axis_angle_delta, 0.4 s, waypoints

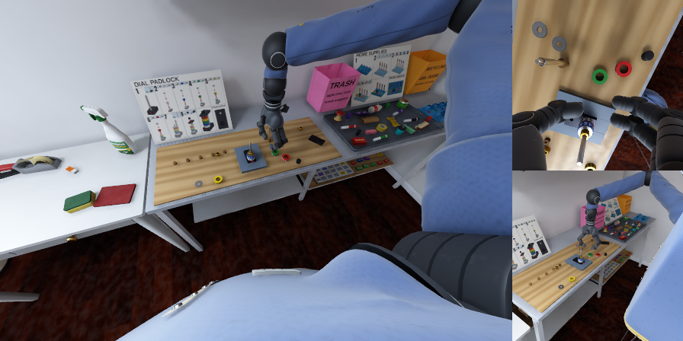R 674 -199 102, 0 1 -100, -93 -37 0, 41, tips 0 -33 159, 15 31 160, -15 31 160. Base. Camera 130 -21 637, 60 -13 -79, -21 -98 0

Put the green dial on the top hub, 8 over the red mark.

position: 0.4 -1.5 -1.9; rotation: -0.01 0.01 -1.00 32.2; thumb: 0.0 0.0 0.0; index: 0.0 -0.1 0.0; middle: 0.0 0.0 0.0
base: 0.0 0.0 0.0
